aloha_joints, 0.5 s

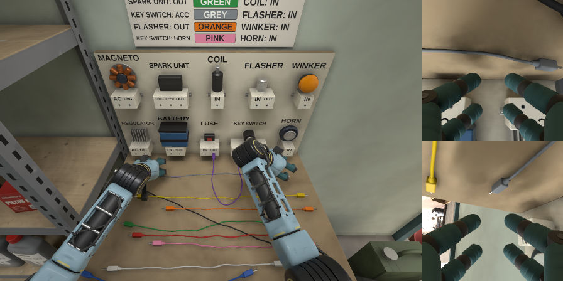R joints 31 -7 -16 75 -48 -93 -19, 600 -249 902, 37 -68 -63, 88 48 -1, 23, tips 18 -20 131, 19 20 131, -19 20 131, -19 -20 131. L joints 19 21 -25 94 3 -57 -59, 635 211 868, 78 2 -62, -2 100 0, 24, tips 19 20 131, 19 -20 131, -19 -19 131, -19 19 131. Torso joints 711. Base. Head 0 41. Camera 138 1 1420, 75 0 -66, 0 -100 0
[0.339, 0.370, -0.434, 1.642, 0.046, -0.989, -1.026, 0.21, 0.019, 0.020, 0.131, 0.019, -0.020, 0.131, -0.019, -0.019, 0.131, -0.019, 0.019, 0.131, 0.539, -0.130, -0.285, 1.311, -0.833, -1.623, -0.338, 0.21, 0.018, -0.020, 0.131, 0.019, 0.020, 0.131, -0.019, 0.020, 0.131, -0.019, -0.020, 0.131, 0.711, 0.000, 0.000, 0.000, 0.001, 0.714]

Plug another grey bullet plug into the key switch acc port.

[0.374, 0.138, -0.381, 1.565, -0.472, -1.340, -0.594, 0.21, 0.019, 0.020, 0.131, 0.019, -0.020, 0.131, -0.019, -0.019, 0.131, -0.019, 0.019, 0.131, 0.744, -0.175, -0.169, 0.945, -0.782, -1.587, -0.180, 0.21, 0.018, -0.021, 0.131, 0.019, 0.020, 0.131, -0.019, 0.020, 0.131, -0.019, -0.020, 0.131, 0.711, 0.000, 0.000, 0.000, 0.003, 0.713]
